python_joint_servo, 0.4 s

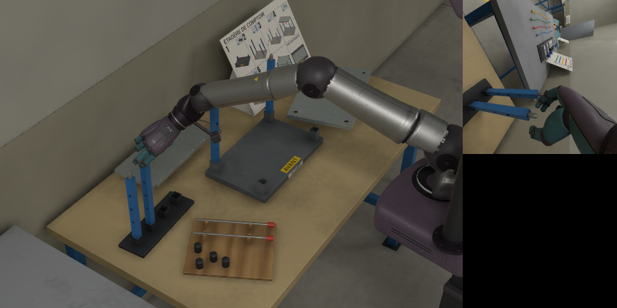R joints -25 68 -12 50 -106 -41 38, 748 356 289, 61 14 -78, -22 98 0, 37, tips 15 21 124, 23 73 125, 6 73 125, -9 40 66, -21 39 60. Torso joints 831. Base. Camera -482 1318 1564, 53 -56 -63, -73 -69 0
arm.servo_j([-0.438, 1.179, -0.207, 0.877, -1.853, -0.723, 0.666])
arm.gripper.move(0.037)
arm.move_thumb(0.015, 0.021, 0.124)
arm.move_index(0.023, 0.073, 0.125)
arm.move_middle(0.006, 0.073, 0.125)
arm.move_ring(-0.009, 0.040, 0.066)
arm.move_little(-0.021, 0.039, 0.060)
torso.move(0.831)
base.move(0.000, 0.000, 0.000)

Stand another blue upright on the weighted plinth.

arm.servo_j([-0.424, 1.251, -0.186, 0.844, -1.821, -0.702, 0.610])
arm.move_middle(0.005, 0.073, 0.125)
arm.move_ring(-0.009, 0.040, 0.067)
